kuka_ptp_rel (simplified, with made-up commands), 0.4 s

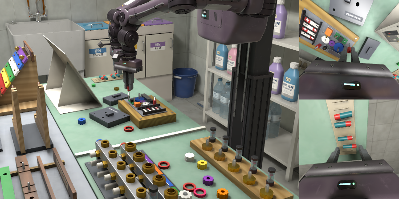R joints 105 84 -132 94 -62 -1 -81, 374 -502 40, 0 0 -100, 0 -100 0, 61. L joints 96 -4 -113 75 -68 11 22, 473 -71 100, 0 0 -100, 52 -85 0, 12. Torso joints 760. Base. Camera 982 1291 613, -38 -85 -37, -91 40 0

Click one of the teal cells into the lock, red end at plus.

L: PTP_REL {A1 -0.02, A2 -0.19, A3 -0.10, A4 -0.68, A5 0.00, A6 0.27, A7 -0.44}
L: GRIP(7.2)
